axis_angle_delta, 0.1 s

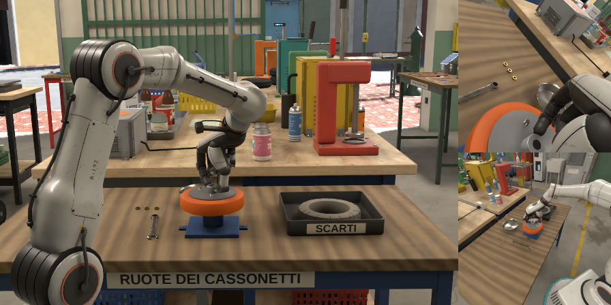R 642 115 108, 2 4 -100, 47 88 5, 18, tips 24 39 155, 24 92 157, 9 64 89, -14 61 80, -31 59 72. Base. Camera -445 -710 523, 80 56 -22, 57 -82 -2

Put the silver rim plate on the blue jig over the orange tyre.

position: 0.0 0.6 2.3; rotation: -0.02 0.02 -1.00 1.0; gripper: 2.2; thumb: -0.1 -0.3 0.0; index: -0.1 0.4 -0.1; middle: 0.0 -0.3 1.0; ring: 0.0 -0.4 0.7; little: 0.0 -0.3 0.6
base: 0.0 0.0 0.0
